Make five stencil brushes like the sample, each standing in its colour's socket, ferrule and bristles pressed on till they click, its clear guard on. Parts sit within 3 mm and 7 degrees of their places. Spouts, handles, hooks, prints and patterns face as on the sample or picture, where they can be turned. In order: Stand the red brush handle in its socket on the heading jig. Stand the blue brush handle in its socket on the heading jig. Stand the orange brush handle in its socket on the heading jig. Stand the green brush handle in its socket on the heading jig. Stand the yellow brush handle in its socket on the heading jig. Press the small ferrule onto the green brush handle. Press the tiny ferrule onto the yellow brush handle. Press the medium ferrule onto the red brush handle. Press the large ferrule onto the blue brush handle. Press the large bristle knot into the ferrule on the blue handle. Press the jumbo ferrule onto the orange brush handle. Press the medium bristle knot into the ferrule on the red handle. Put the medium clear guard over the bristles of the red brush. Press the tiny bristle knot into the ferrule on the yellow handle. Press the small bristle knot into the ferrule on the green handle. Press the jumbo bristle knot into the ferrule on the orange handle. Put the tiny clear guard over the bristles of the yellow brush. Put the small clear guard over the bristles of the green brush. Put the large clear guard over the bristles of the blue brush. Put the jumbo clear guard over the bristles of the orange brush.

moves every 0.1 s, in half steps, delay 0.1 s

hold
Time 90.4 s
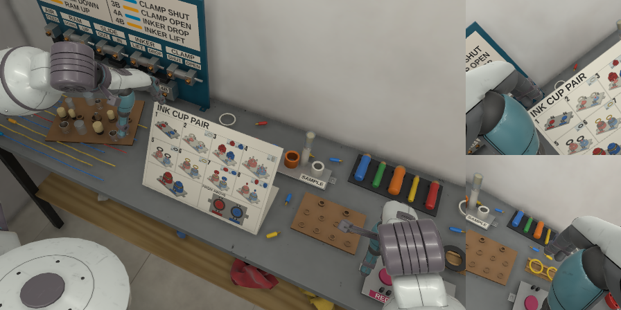C553 R584695341500600500555501584119t521486652i530630654m506630655e585707227 L445680421499600500445499416119t521514652i530371654m506370654e329675417

hold
Li501500500m501500500
Li503500500m502500500
Li503500500m503500500
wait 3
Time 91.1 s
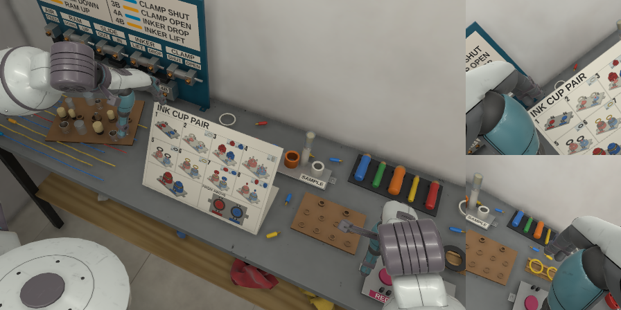C553 R584695341500600500555501584119t521486652i531629654m506630655e585707227 L445680421499600500445499416119t521514652i533371654m509370654e329675417

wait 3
Ri501500500m501500500
Ri503500500m502500500
Rm503500500
Ri502501500
hold
Ri501500500
hold
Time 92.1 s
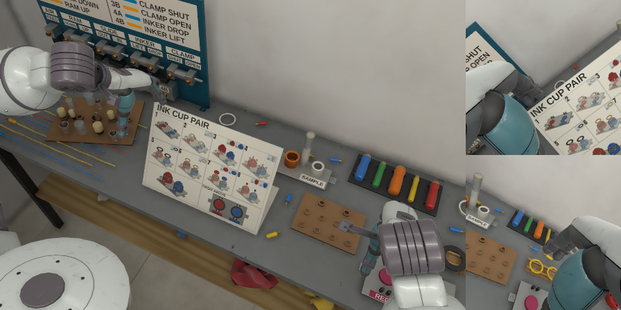C553 R584695341500600500555501584119t521486652i534630654m509630655e585707227 L445680421499600500445499416119t521514652i533371654m509370654e328675417

hold
R500496500 L500496500
R498486499e501496507 L498486499e513508510
R498474499e501488509 L499474497e522508516
R500462500e501482513 L500466500e525502517
R501454498e500474515 L500456500e524490515
